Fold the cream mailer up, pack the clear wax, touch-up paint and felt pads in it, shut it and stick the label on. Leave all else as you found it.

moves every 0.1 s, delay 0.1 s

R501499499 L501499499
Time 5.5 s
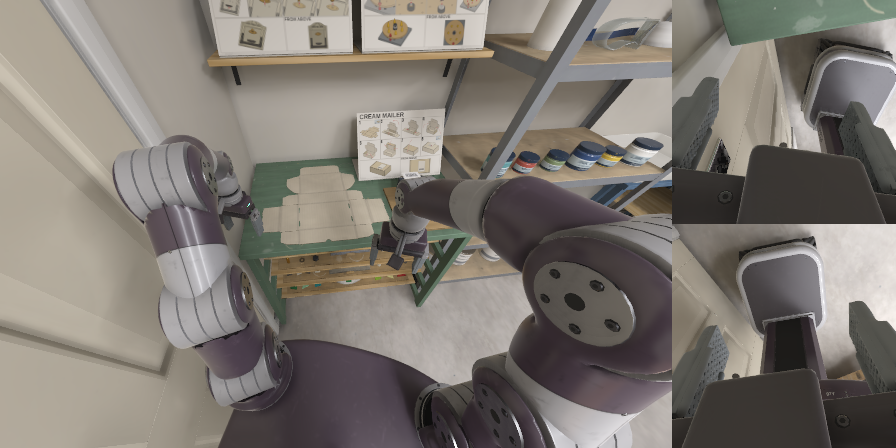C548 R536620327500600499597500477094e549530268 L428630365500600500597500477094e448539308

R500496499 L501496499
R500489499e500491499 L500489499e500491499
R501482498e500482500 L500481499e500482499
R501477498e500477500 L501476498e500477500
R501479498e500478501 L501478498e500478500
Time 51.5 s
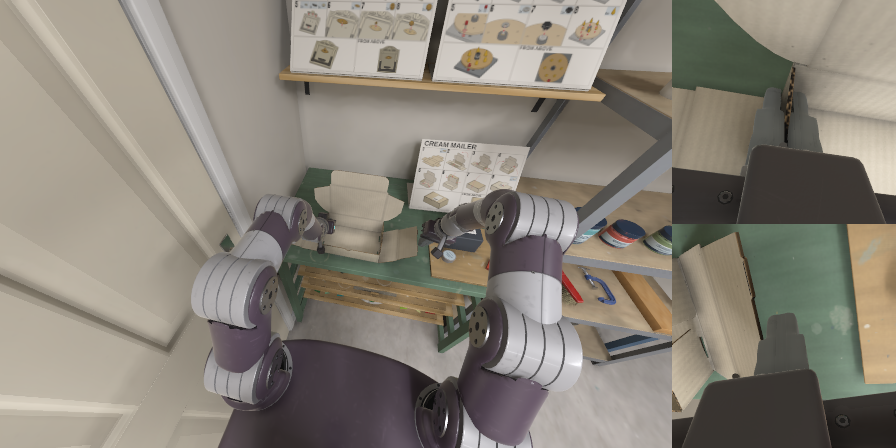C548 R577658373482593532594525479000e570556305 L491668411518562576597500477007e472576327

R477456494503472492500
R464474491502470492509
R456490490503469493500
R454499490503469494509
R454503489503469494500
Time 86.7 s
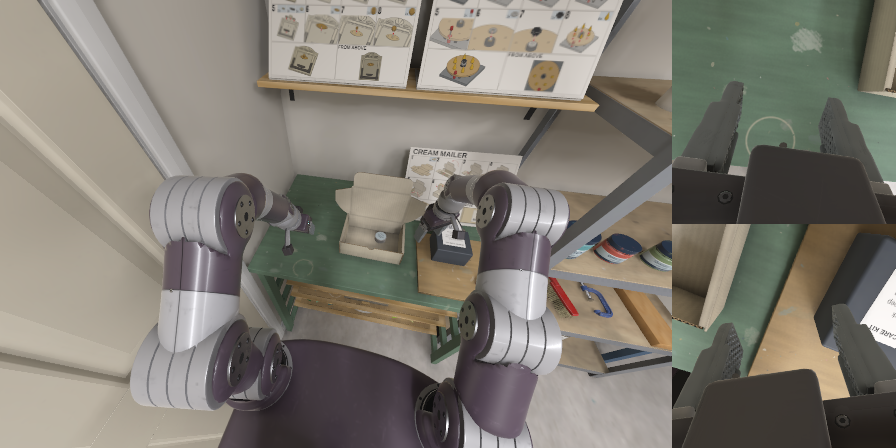C548 R585647369494599511590501543074e571554306 L471640375512587549597500477060e462543297

R562499461501479502505
R561500461502480502500
R562500461503481502500
R562500462504483501500
R559503464504486501500
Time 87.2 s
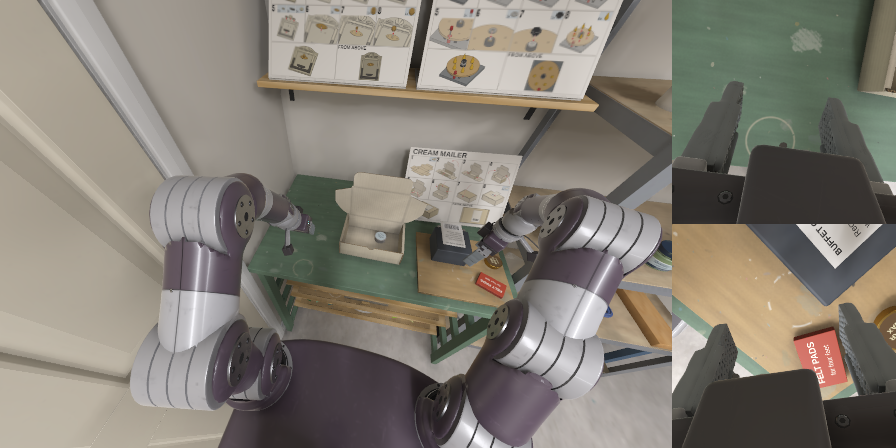C548 R618647349485598512569501572079e589554296 L471640375512587549597500477060e462543297

R547523470502492500500
R534539479
R518531488
hold
hold
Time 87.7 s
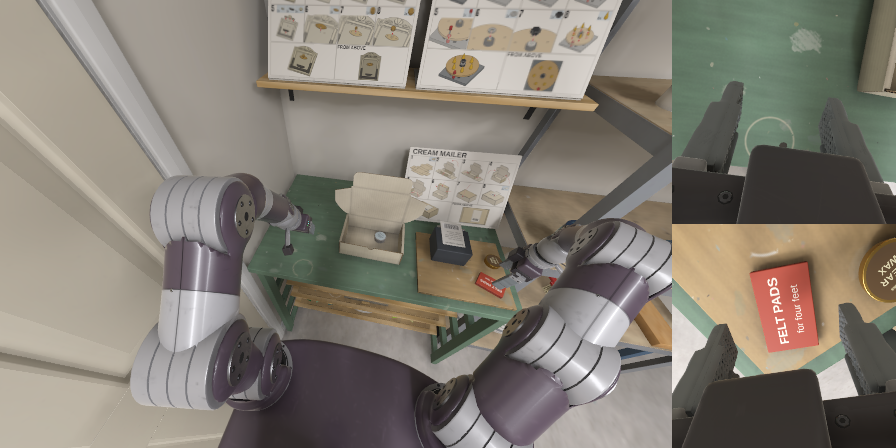C548 R633660340483598513564501577079e600563294 L471640375511587549597500477060e461543297

hold
R499499499
hold
R499507500
R498520500
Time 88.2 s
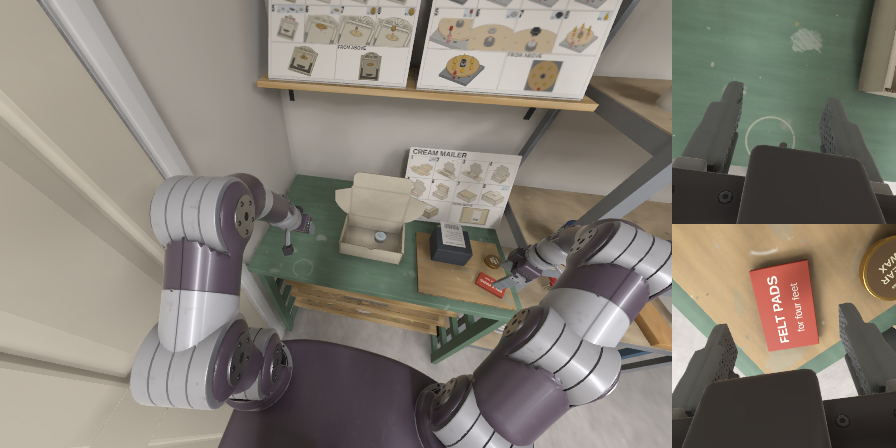C548 R633660340484598513564500577079e601563295 L471640376512587549597500477060e461543298

R498528500500499500500
R499529499
R499524499
R499515499
R499507499
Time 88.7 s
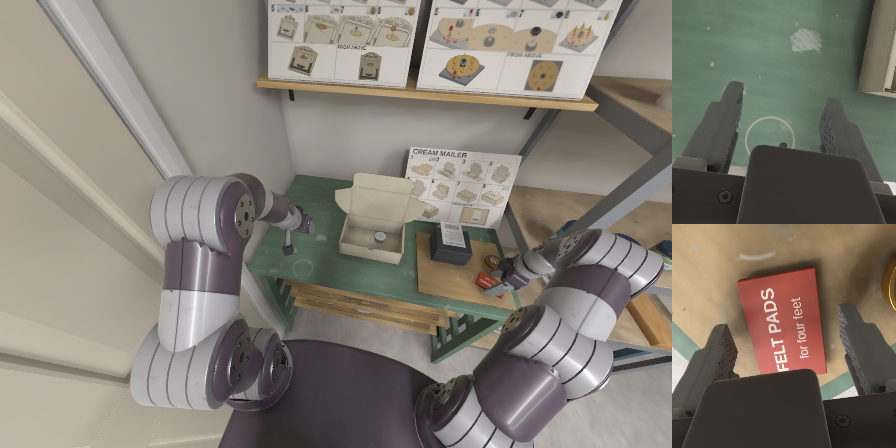C548 R632674340484598513563500578079e603571298 L471640375512587549597500477060e461543297

R499502499
hold
R499499499500500500463
hold
hold
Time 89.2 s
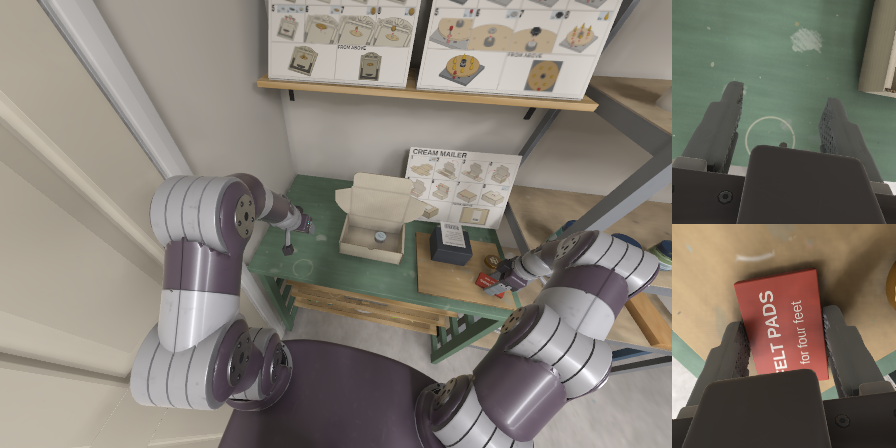C548 R632675340484598513563500578053e604572298 L471640375512587549597500477060e461543297

hold
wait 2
R499471500
R498443500500502500500
R492433503498511499500
R482441507495520499500
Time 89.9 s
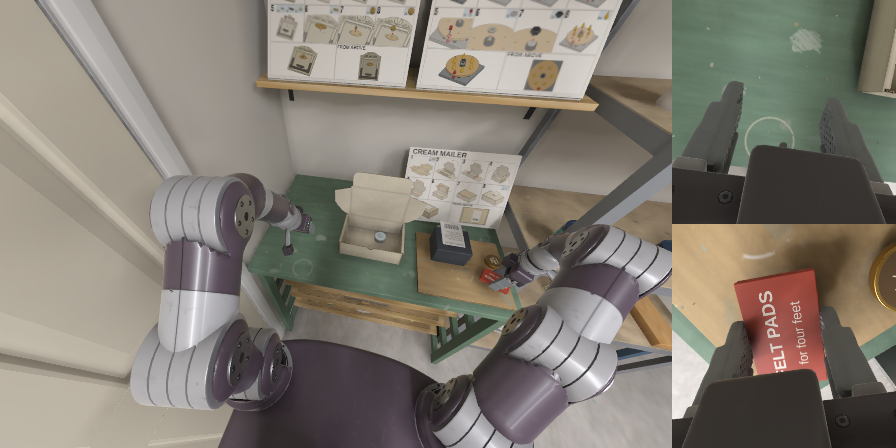C548 R632660340485598513566500575052e598560294 L471640375511587549597500477060e461543297

R464462515494522499500
R448483524495519499500
R440495527497517498500
R438499528498516498500
R436500527499516498500
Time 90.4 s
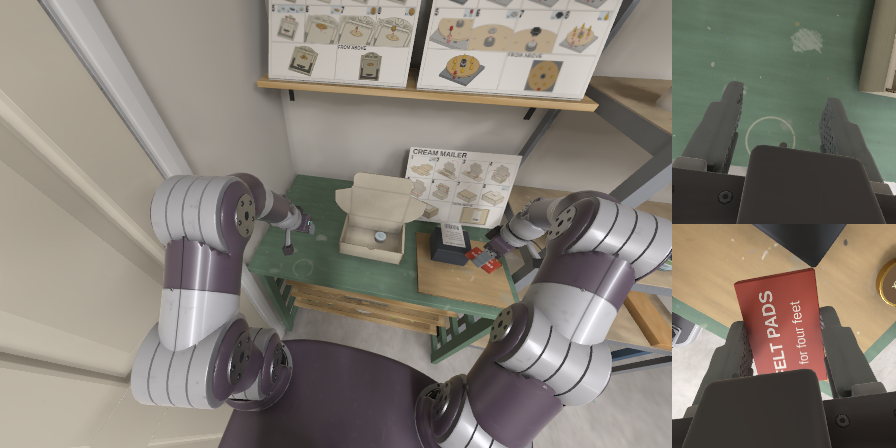C548 R609647351493599509588502547052e580551298 L471641375511587549597500477060e462543297

R437500527500516498500
R438500528501517499500
R437500529502517499500
R437500529503517499500
R437500529504517500500
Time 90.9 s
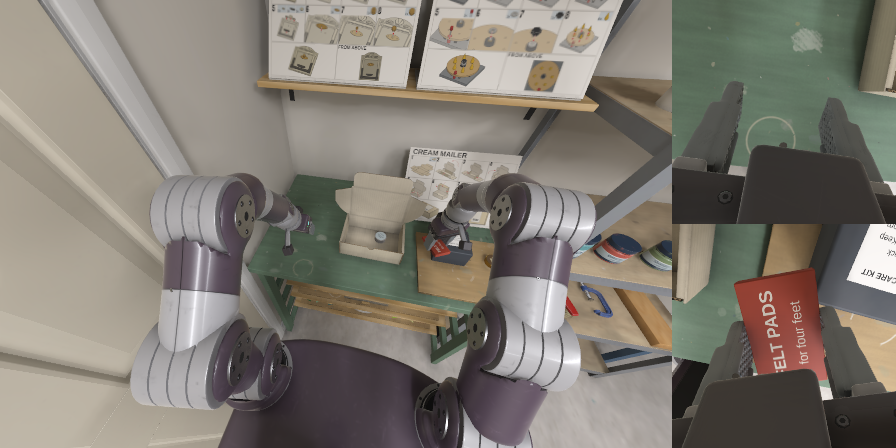C548 R577648366500599510598498518052e562552305 L471640375511587549597500477060e462543297

R438500528505518501500
R438500529506518501500
R437501529507519502500
R437503529507519503500
R438509528505512502500
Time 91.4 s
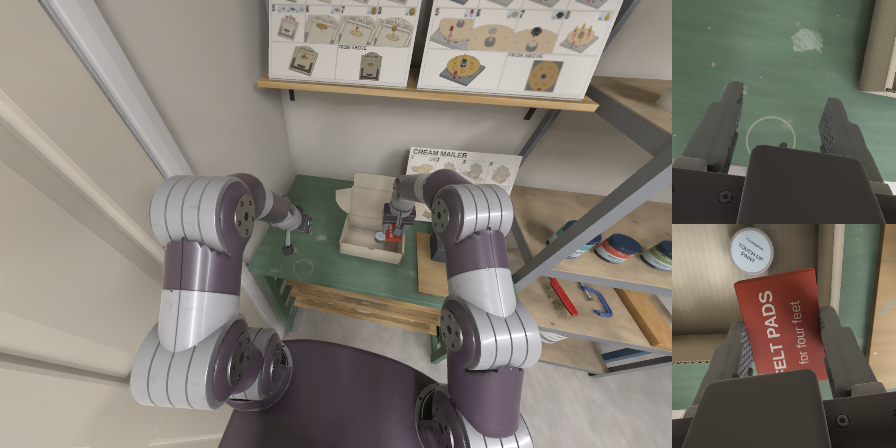C548 R544649382505598518599498484052e545559312 L471640375511587549597500477060e462543297

R443514525
R464511515
hold
R499499500
hold
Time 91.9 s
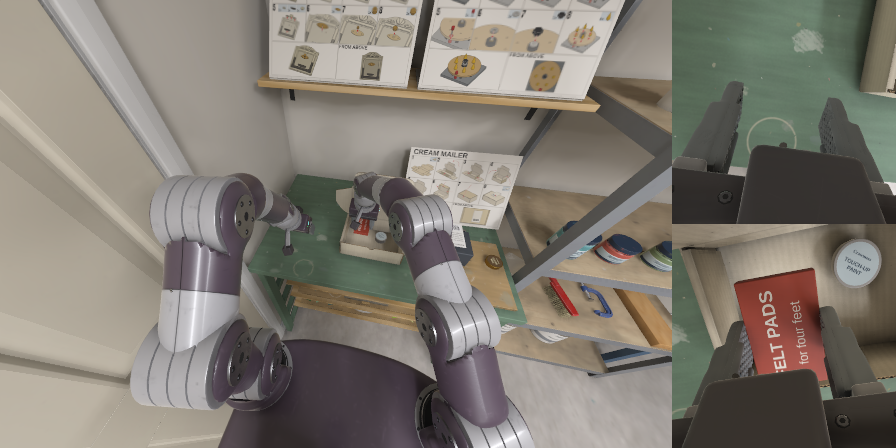C548 R526653390505598520597499477052e537568317 L471641375512587549597500477060e462543297

hold
R500521499
R500542499
R501548499
R501541499
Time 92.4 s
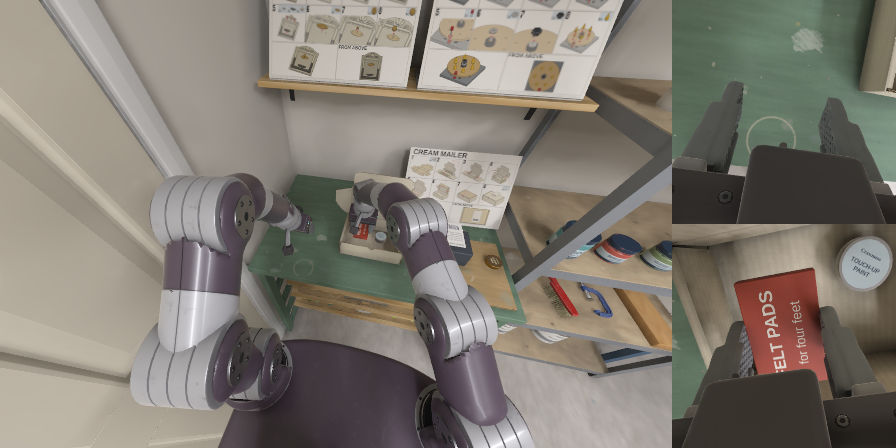C548 R525665391505598520597499477052e536576321 L471640375512587549597500477060e462543297

R501529499
R500518498
R500509498
R500504499500500500514
hold
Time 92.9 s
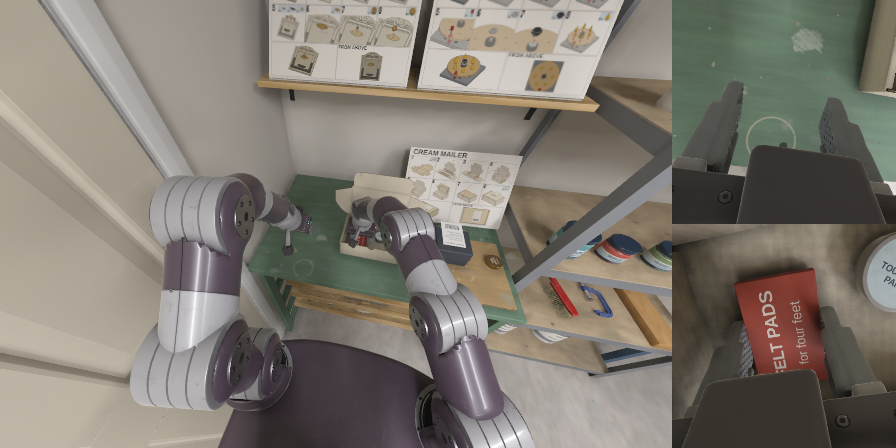C548 R525677390505598520597500477052e535582323 L471640375512587549597500477060e462543297

hold
hold
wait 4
R502500499
hold
hold
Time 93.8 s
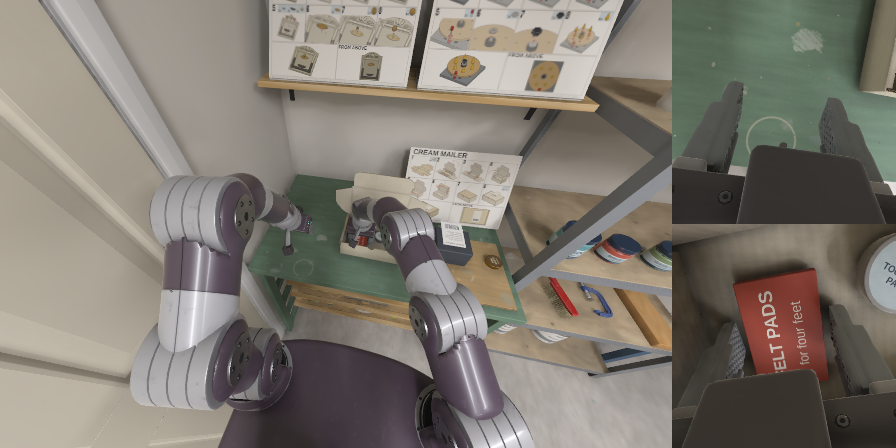C548 R526677391505598520597500477066e535582323 L471640375512587549597500477060e462543297

hold
R501472499
R502445499
R506432498500501500500
R515438495500503500500
R536457491500507500500
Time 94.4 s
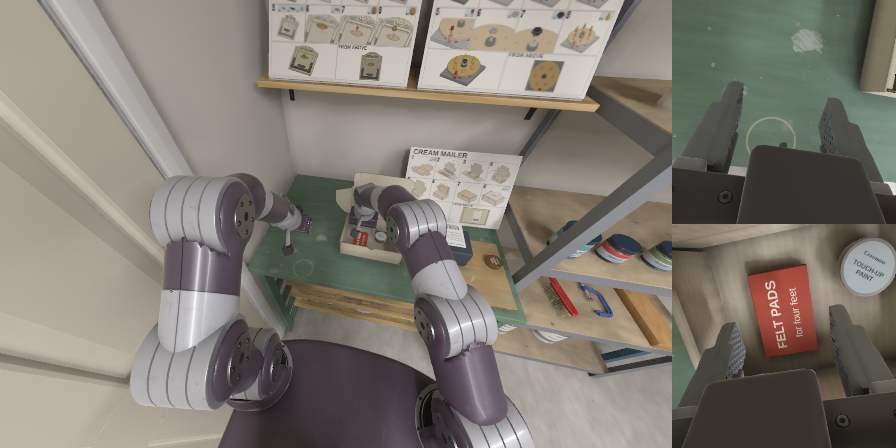C548 R527656390505598521597500476066e538567317 L471640375512587549597500477060e462543297

R555478487499511500500
R565492485499513500500
R567497485500514500505
R568498484500514500500
R567498484500514499507
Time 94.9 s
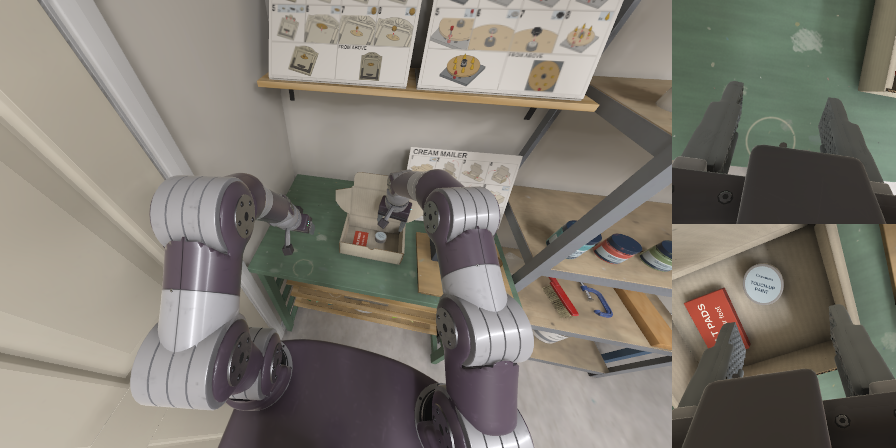C548 R556648384509598519590501456066e553558311 L471640375512587549597500477060e462543297

R567499483499515499500
R567499483499515499510
R568498484500515499500
R568498484500515499503
R568499484500515499500
